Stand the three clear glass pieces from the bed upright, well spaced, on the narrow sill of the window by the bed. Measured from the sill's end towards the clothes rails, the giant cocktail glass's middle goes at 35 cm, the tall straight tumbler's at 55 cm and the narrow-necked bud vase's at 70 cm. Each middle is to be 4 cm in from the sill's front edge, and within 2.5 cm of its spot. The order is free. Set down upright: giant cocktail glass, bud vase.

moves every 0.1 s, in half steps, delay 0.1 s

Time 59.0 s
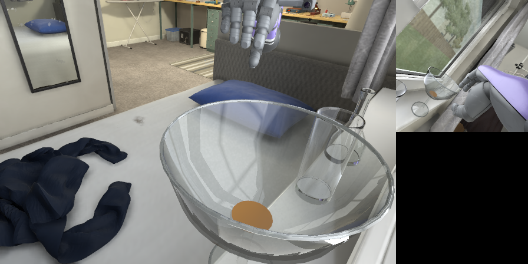C531 R521521341481577439476436427040t515520622i521575623m504575623r488576619l473577607e556539464

done
